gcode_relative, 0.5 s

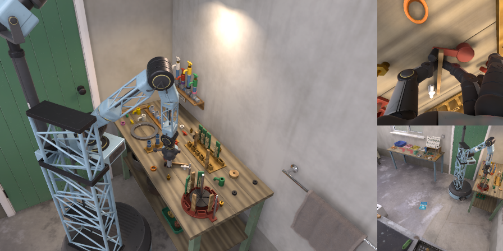R 363 -312 31, 21 8 -97, 91 35 23, 6, tips 0 -15 176, 30 114 166, 0 14 178, -30 110 169. Base. Camera -801 -874 1291, 75 29 -59, 39 -92 5

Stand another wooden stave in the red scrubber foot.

G91 G1 X-0.3 Y5.7 Z21.0 A-1.1 B2.3 C0.6 S0.0
M100 (thumb) 0.0 -2.6 0.9
M100 (index) 0.0 2.2 -1.6
M100 (middle) 0.0 3.2 1.3
M100 (ring) 0.0 4.3 -3.8
